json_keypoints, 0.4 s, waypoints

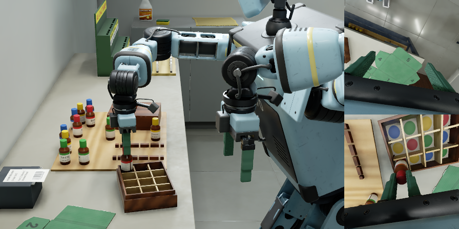R 507 -57 118, 0 1 -100, -3 100 1, 21. L 314 399 283, 0 0 -100, 0 100 0, 110. Base. Camera 617 1297 761, -17 -92 -37, -98 18 0
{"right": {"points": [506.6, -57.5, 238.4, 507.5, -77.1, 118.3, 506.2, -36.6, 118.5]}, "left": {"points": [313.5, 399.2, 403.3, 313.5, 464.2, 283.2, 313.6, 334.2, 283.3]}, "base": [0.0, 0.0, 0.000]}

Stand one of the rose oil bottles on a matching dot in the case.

{"right": {"points": [506.3, -57.5, 211.8, 507.0, -67.1, 91.7, 506.3, -46.5, 91.8]}, "left": {"points": [313.5, 399.3, 403.0, 313.6, 464.2, 283.0, 313.7, 334.2, 283.1]}}
